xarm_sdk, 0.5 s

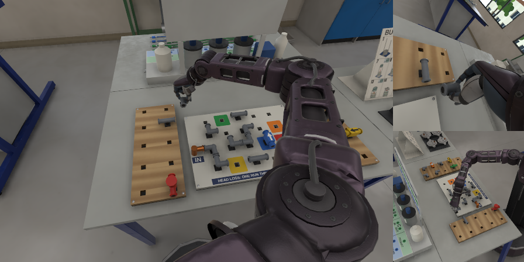R 551 -348 94, 1 0 -100, 97 26 0, 13, tips 13 21 105, 12 56 105, 6 37 60, -8 34 53, -17 33 47. Base. Head -40 52. Camera 109 -52 562, 48 -39 -78, -64 -77 0
arm.set_servo_cartesian([550.7, -347.8, 93.5, 179.7, 0.1, 104.9])
arm.set_gripper_position(135)
arm.move_thumb(12.8, 21.3, 104.5)
arm.move_index(12.3, 56.4, 105.2)
arm.move_middle(5.6, 37.0, 59.6)
arm.move_ring(-7.9, 33.9, 52.8)
arm.move_little(-17.5, 32.9, 47.5)
base.move(0.0, 0.0, 0.0)
head.move(-39.6, 51.6)

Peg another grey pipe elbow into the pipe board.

arm.set_servo_cartesian([467.1, -388.6, 75.4, 180.4, 0.0, 104.9])
arm.set_gripper_position(0)
arm.move_thumb(12.8, 25.4, 103.9)
arm.move_index(12.7, 53.1, 104.5)
arm.move_middle(5.5, 36.9, 60.3)
arm.move_ring(-8.0, 33.9, 53.3)
arm.move_little(-17.7, 32.9, 47.7)
base.move(0.0, -0.1, 0.0)
